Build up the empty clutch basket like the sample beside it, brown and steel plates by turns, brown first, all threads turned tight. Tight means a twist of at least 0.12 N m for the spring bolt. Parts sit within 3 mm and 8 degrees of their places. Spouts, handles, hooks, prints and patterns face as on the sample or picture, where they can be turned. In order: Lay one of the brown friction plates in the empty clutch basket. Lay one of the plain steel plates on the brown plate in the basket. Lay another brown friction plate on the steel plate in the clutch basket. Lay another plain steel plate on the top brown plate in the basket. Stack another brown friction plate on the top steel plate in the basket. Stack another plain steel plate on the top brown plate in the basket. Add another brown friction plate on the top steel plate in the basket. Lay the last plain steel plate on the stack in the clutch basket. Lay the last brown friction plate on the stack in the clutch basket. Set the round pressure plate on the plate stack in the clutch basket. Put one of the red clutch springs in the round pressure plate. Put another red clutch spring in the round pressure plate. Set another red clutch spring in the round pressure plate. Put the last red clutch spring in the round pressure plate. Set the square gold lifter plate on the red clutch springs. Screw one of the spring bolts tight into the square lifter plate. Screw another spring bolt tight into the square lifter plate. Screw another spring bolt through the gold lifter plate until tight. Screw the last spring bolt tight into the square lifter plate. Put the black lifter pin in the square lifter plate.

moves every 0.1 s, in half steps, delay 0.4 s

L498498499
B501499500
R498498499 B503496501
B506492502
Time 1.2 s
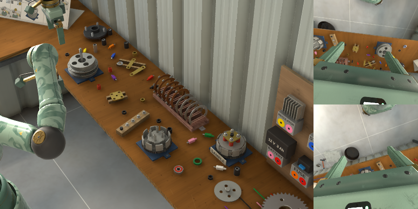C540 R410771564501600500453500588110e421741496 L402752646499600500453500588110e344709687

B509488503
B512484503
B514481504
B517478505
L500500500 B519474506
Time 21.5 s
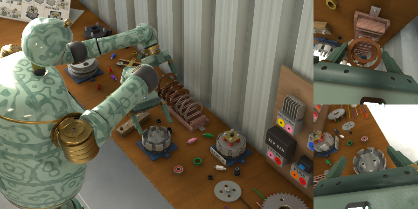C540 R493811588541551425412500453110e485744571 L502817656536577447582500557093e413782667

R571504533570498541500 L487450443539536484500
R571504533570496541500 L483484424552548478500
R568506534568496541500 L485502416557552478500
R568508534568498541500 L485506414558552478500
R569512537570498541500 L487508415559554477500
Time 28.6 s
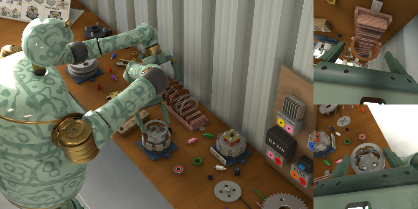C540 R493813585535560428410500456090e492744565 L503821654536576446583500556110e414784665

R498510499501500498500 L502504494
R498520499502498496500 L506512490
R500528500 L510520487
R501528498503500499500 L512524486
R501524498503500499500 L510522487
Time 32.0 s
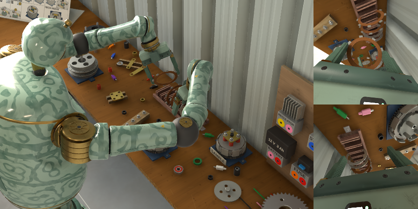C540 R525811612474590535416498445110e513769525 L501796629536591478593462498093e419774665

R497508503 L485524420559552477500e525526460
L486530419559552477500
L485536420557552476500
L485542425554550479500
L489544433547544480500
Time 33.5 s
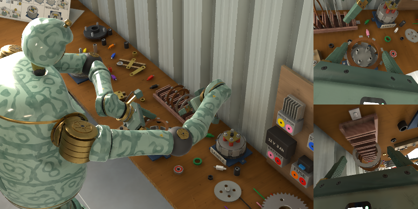C540 R528821621464577553417500444110e510776530 L493815586575564515519500402093e430785647

R488520514 L497524501
R491514511 L498518499
L498510499
hold
hold
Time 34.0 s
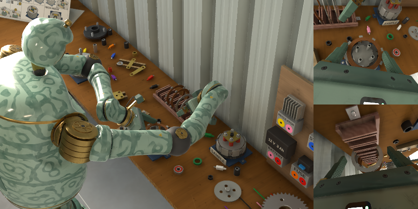C540 R525826625465578552417500444110e509778533 L493822586575564515519500402093e428788647

R498498499500500500474 L500498500500498500518
hold
hold
hold
hold
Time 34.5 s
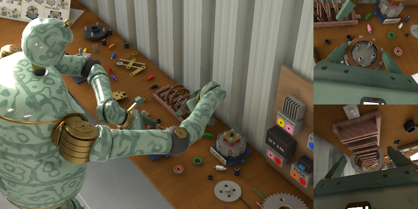C540 R525826625465578552417500444095e508779533 L493823586575564515520500402110e428788647

R500500500500500500493
R500500500500500500504
hold
hold
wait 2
R500486500 L498484499
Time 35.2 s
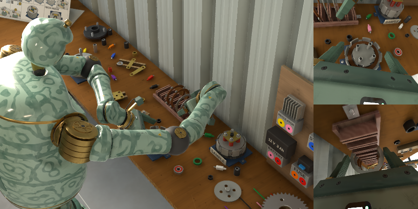C540 R525826625465577552417500444090e508779533 L493823586575564515520500402110e428788646

R500472500 L496466500497500501500
R499450497 L489440506493496501500
R500436496 L484426517487488505500
R509424484 L494448547466470514500
R515422467494500498500 L506480576448454522500
R508426449482500491500 L513498590440446525500
R495436433466500482500 L513498590438444525500
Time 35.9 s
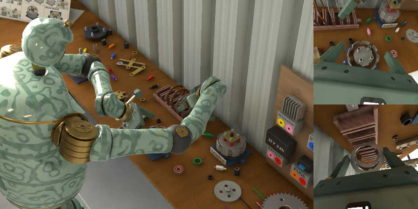C540 R525816625465578552417500444090e510775532 L491811588573567515524495403110e429786648

R476456421451502471500 L512498587438444525500
R459476414436504465500 L512500587441444523500
R450488415429504462500 L514502588441446523500
R446494422428504460500 L515502586438446525500
R439504432428504460500 L515502584438446525500
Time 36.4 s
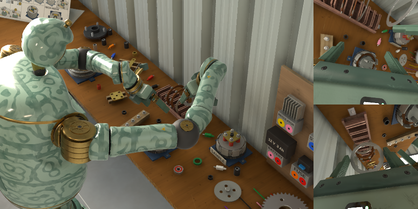C540 R525799610478591534416499446090e515759523 L494809611550586503570461440110e420785659

R433514442428504460500 L518504583439446523500
R427526457432504461500 L520508584441444523500
R423536471437504464500 L522516578441446523500
R428546480444504468500 L530530564443450522500
R441548487454504475500 L533542546450454521500
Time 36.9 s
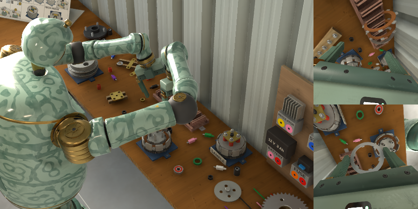C540 R510799591514595471413498452090e511739535 L499810634535589472594466507110e413783666

R461540490472502484500 L529540518469470513500
R481528494488500493500 L519532495488488504500
R493516497 L509516489
L502506494
hold
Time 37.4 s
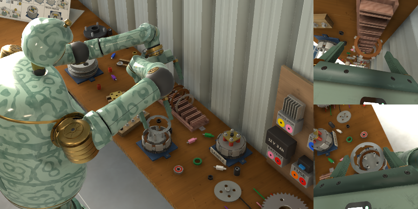C540 R494811586534566432410500456090e495742561 L506819649536577447583500555110e416784663

hold
R498508499498500499500 L502504494
R498520499499500497500 L506512491
R500528500500498496500 L510520487
R500528500 L511524483
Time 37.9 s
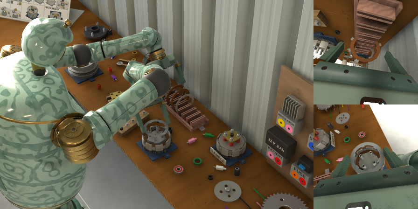C540 R493813586534564431410500456090e494743563 L508821648537576447583500556110e417785662

R500524500 L510522485
R498518499 L506516490
R498510499
hold
L500498500
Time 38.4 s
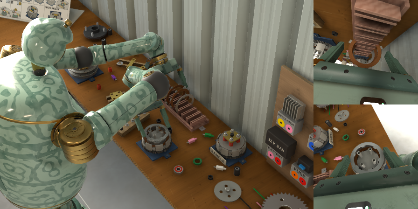C540 R493820586536563431411502455090e493749564 L510826645536576447583500556110e419786659

R500498500498500499520 L500500500500500500477
hold
hold
hold
R498500499
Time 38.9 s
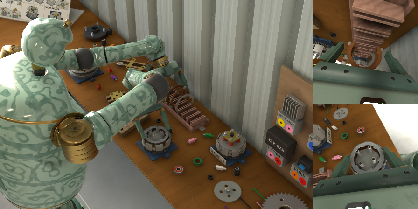C540 R493821586536563431411502455094e493750565 L511827644536576447583500556102e420787658

L498498499500500500494
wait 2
R500484500 L500482500
R499464502502500501500 L500464500
R499440513507500503500e506460490 L498444499
R504428528514500508500e512456481 L497428497503502499500
R530452543538498524500e542474450 L490414487512510496500
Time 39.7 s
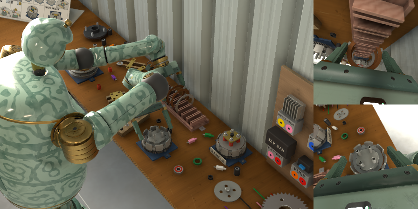C540 R493820586536562431411502455110e493749565 L510826644536576447583500556093e420786658

R555488555560496538500e573512411 L480414479525522491500
R569504558573496543500 L469428464541538484500
R570506561577496544500 L461446454554550479500
R568506562577494544500 L458458448562556475500
R568508562575494544500 L460464445564558476500
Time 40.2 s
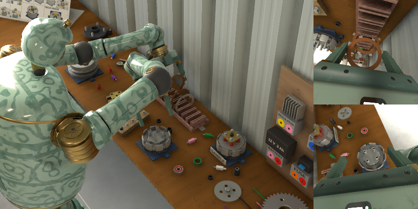C540 R497808594528579446411500454110e502742554 L509809643536579450585494552093e419779663

R569514565575496544500 L465472438564558476500
R566520566575496544500 L470480436562556475500e512496492
R551536566567498538500 L474492431562556475500e518506483
R531548567555498529500 L476504426562556475500
R509546551534500516500 L483518420561554477500
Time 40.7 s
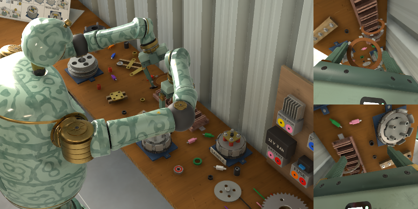C540 R515809610490599511415497447110e513762531 L499796630537591479592461495093e418774666

R496536531515502506500 L490532414558554478500
R495520513 L494542409557550478500
R497506503502500501500 L498550410552548478500
L497556417547544480500
L497556428542538482500
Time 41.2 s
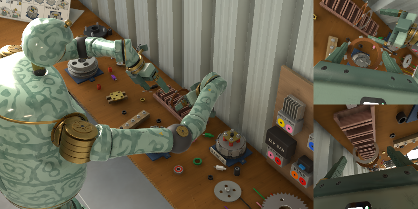C540 R524820626464577553417500444110e509777534 L493798608557582509558468425093e424777659

L499548450529526488500
L500534474514514493500
R500500500 L499518491
hold
hold
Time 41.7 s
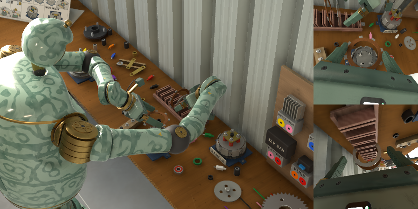C540 R524820627464576553417500444110e508778534 L493812587574565515522498402093e430786647

L498498499502500501500
hold
hold
R496504505 L500510500
R492510510 L500522500
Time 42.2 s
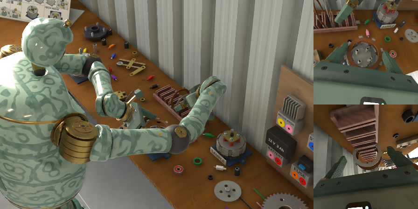C540 R524821627464576553417500444110e508778534 L493815586575564515519500402093e429786647

R488518513 L499528502
R488522514502502501500 L501528503498500499500
R488520514 L500524500
R489514511502500501500 L498518499
hold
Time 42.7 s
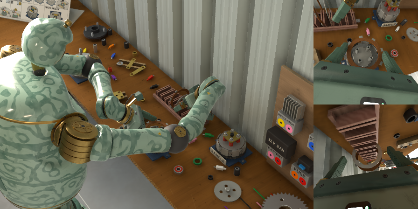C540 R522824629464576553417500444110e507779536 L493820586575564515519500402093e429788647

hold
L500500500
R500500500500500500474 L500500500499500502518
hold
hold
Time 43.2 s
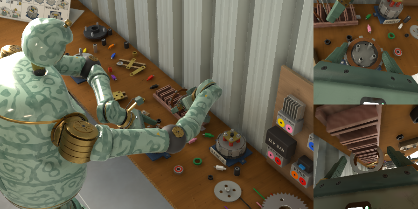C540 R521826631463575554417500444110e506781537 L493823586575564514519499402093e428789647

hold
hold
R498498499500500500493
R498498499500500500504
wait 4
R500484500 L498484499
R500468500 L496464500
R500450500 L488440508495494502500
R499434497 L481428520487486505500
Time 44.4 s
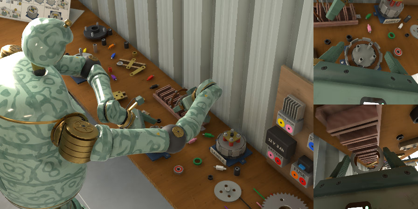C540 R521826631463575554417500444090e506781538 L493823586575565514519499402110e428789647

R502420490498500499500 L486448555467470512500
R505416476494500498500 L496478589449454520500
R505434450480500490500 L503496605441446523500
R500458420463502479500 L505500604438444525500
R495480396451504471500 L506498595438444525500
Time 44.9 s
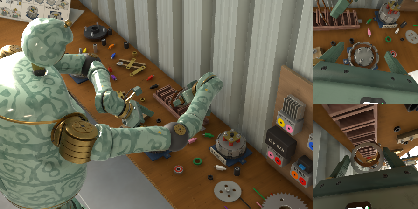C540 R521814631464576554417500444090e509774535 L490810590572568514526492404110e427786651

R490496388442504468500 L510498593440444525500
R481504387434502465500 L515500586438446525500
R473506392429502462500 L519502581438446525500
R458508407427504462500 L524502574438444525500
R444510425428504460500 L529504566440444525500
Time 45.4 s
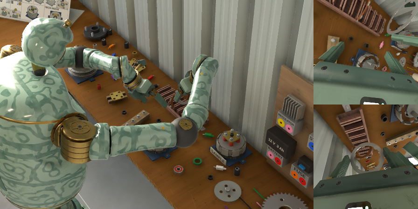C540 R521802609483595525415499447090e515759524 L492809619546589498577459452110e415785664

R428514454430504461500 L538510556440446525500
R419518476433504462500 L544516546439446523500
R419524491440504467500 L551530534443448522500
R428530497449504471500 L552544517451454519500
R453530498469502481500 L540542497471472512500
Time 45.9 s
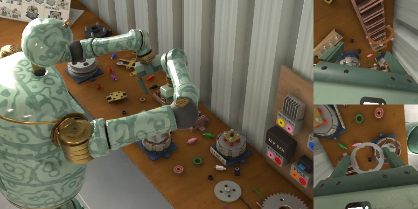C540 R508805587518591463412498452090e511742537 L500811638533588466594472521110e413782667

R475526498486500492500 L524532488490488504500
R490514498 L512516487
hold
R500500500500500500500 L498500499
hold
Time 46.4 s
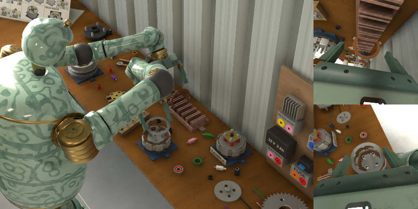C540 R494812586534565432410500456090e495744562 L511819643536577447583500556110e421784659

L499500497500500500500
R498510499 L502506494
R498520499501500498500 L506512491
R500526500 L509520489
R500528500501500498500 L510524485
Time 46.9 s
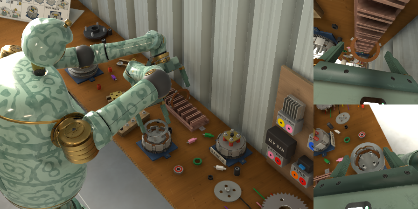C540 R493813586534564431410500456090e495744562 L512821642536577447582500557110e421784659

R498526499 L510522485
R498518499 L506516490502500501500
R498508499 L503506493
hold
hold
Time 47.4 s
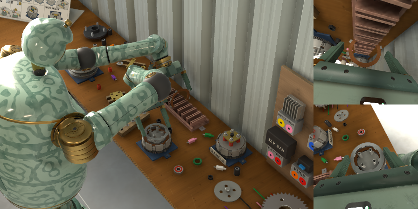C540 R493819586535564431410501456090e495750563 L514826639536577447583500556110e423786655

R500500500500500500520 L498500499500500500477
hold
L500498500
R498498499
hold
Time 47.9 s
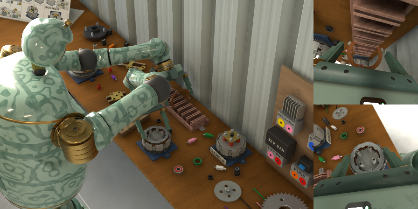C540 R493821586535564432410501455094e494751563 L515827638536577447583500556096e424786655

L498498499500500500494
hold
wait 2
R500486500 L500486500
R500468500 L500468500
R501442503502498501500 L498448499
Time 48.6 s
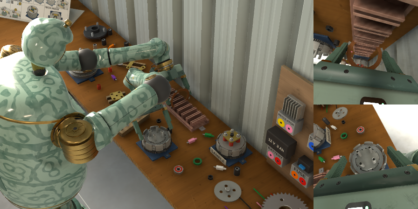C540 R493821586535564432410501455110e494751563 L515827638536577447583500556093e424786655

R506428502505496504500 L497432497501502498500
R529448477511494509500 L492422488509510495500
R556480447519490516460e573484400 L486426475521520491500
R571498432523486518460 L481454456538534485500
R572504430523486518460 L474482442553546481500
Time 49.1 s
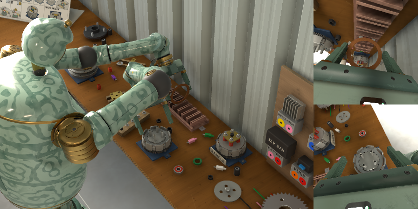C540 R494809586535567434412501453110e495742561 L514815638536577448583499555093e424782657

R569506431523486518460 L468496440558552478500
R568506433522486520464 L468498440559554477500
R570508434522488520500 L471500439557554478500
R570510434523488518500 L471500439557552478500
R568512433521486517500 L473500439559552477500e512506486
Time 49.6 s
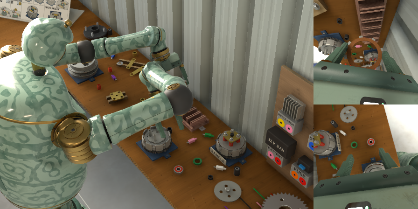C540 R513809568529584455419497442032e513740530 L508807625535589471594468513093e423779660

R567514432521486517500 L474500437559552477500e516508481
R568518435523488518500 L474502436558552478500e517506479
R568522435523488518500 L476504436558552478500
R565528436521486517500 L476506436557552478500
R562536437521486517500 L474510436557552478500
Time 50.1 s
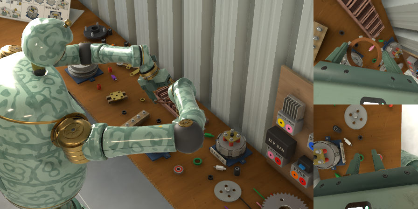C540 R531812552518595474427496432032e515744495 L501807610546589498578458453093e425780657

R557544445518488514500 L476518436557550478500
R547550454515492510500 L479526440550546479500
R528544473510496506500 L484528459533532488500
R512532487505498504500 L491526479517516494500
R502518496 L496516494
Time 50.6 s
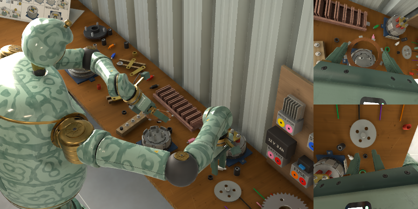C540 R550822533502600497437499422032e510752476 L494810590570570515531489405093e430782650

L498504499501502498500
hold
hold
R502506501501500498500 L500510500
R504516500 L500522500
